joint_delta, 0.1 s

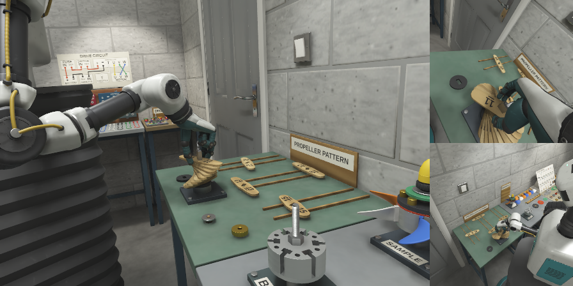R joints -21 17 128 12 -67 9, 338 -268 108, 2 4 -100, 100 4 2, 38, tips 14 19 124, 24 71 126, 6 73 126, -10 43 56, -22 42 51. Torso joints 460. Base. Camera -137 -869 322, 65 72 -22, 73 -68 -7

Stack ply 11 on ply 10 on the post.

R500500500500500500509t501497500i500506500m500506500r500499504l500499503 B500500500
